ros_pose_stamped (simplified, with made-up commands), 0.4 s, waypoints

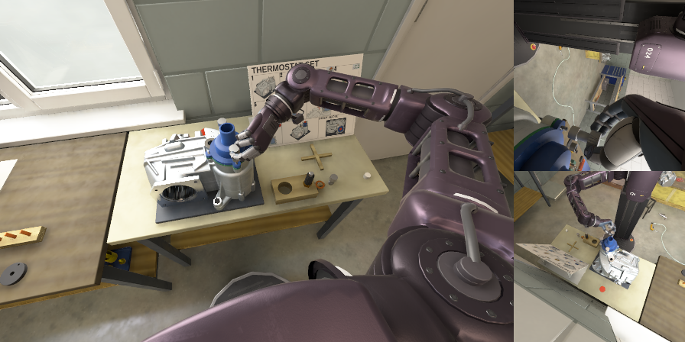R 422 -89 975, 32 75 -58, -91 40 2, 19, tips 13 23 104, 20 54 105, 5 56 105, -8 36 47, -18 35 43. Base. Head -20 57. Camera 117 -27 1350, 52 -19 -84, -34 -94 0
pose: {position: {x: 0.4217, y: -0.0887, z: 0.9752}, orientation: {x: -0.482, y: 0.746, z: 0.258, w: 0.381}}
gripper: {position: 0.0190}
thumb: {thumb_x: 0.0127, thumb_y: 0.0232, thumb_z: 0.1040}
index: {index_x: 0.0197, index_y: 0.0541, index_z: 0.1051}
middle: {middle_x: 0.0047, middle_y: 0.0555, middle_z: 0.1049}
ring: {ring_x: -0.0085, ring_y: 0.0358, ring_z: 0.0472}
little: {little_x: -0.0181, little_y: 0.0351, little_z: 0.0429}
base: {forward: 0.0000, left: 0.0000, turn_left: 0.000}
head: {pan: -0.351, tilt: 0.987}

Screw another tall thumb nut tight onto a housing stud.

pose: {position: {x: 0.4205, y: -0.0895, z: 0.9643}, orientation: {x: -0.480, y: 0.744, z: 0.253, w: 0.390}}
gripper: {position: 0.0050}
thumb: {thumb_x: 0.0140, thumb_y: 0.0374, thumb_z: 0.0999}
index: {index_x: 0.0188, index_y: 0.0474, index_z: 0.1032}
middle: {middle_x: 0.0046, middle_y: 0.0482, middle_z: 0.1021}
ring: {ring_x: -0.0078, ring_y: 0.0344, ring_z: 0.0477}
little: {little_x: -0.0175, little_y: 0.0342, little_z: 0.0437}
base: {forward: -0.0001, left: 0.0000, turn_left: 0.000}
head: {pan: -0.345, tilt: 0.987}
